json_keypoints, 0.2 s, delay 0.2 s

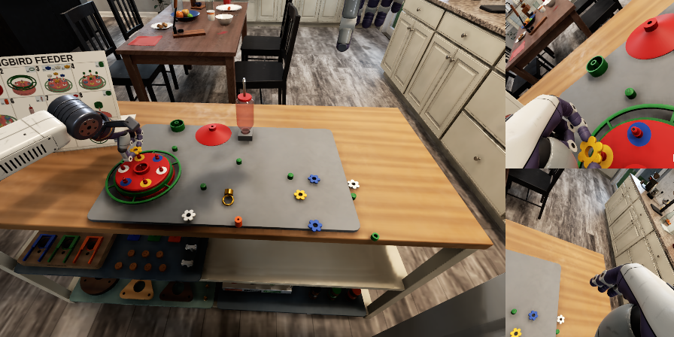R 500 -120 444, 0 0 -100, 91 -42 0, 96, tips 15 -12 123, 21 106 124, 4 106 125, -13 107 122, -28 104 102. L 637 371 72, 3 0 -100, -100 1 -3, 16, tips 16 -22 107, 18 -62 108, 6 -44 66, -10 -42 59, -22 -41 53. Base. Head 2 46. Camera 130 3 543, 69 3 -72, 4 -100 0
{"right": {"points": [499.8, -119.8, 563.5, 447.2, -95.6, 443.5, 552.5, -144.2, 443.5], "thumb": [14.9, -12.1, 123.1], "index": [21.1, 105.7, 124.2], "middle": [4.0, 106.3, 125.3], "ring": [-12.5, 106.7, 121.6], "little": [-28.1, 104.4, 102.2]}, "left": {"points": [634.2, 370.6, 191.8, 619.2, 371.0, 71.4, 655.3, 370.5, 72.3], "thumb": [16.3, -21.6, 106.6], "index": [18.4, -61.7, 108.4], "middle": [6.2, -43.8, 66.2], "ring": [-10.2, -42.1, 58.7], "little": [-21.6, -40.7, 53.4]}, "base": [0.0, 0.0, 0.000], "head": [0.042, 0.806]}

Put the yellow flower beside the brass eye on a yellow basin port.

{"right": {"points": [499.9, -119.7, 563.7, 447.2, -95.5, 443.6, 552.5, -144.1, 443.7]}, "left": {"points": [634.9, 370.8, 173.3, 621.4, 370.7, 52.9, 654.6, 371.4, 53.8], "thumb": [16.3, -22.7, 105.9], "index": [18.9, -58.4, 107.1], "middle": [6.2, -44.6, 66.7], "ring": [-10.2, -41.1, 60.0], "little": [-20.9, -39.9, 53.8]}, "base": [-0.1, 0.0, 0.000]}
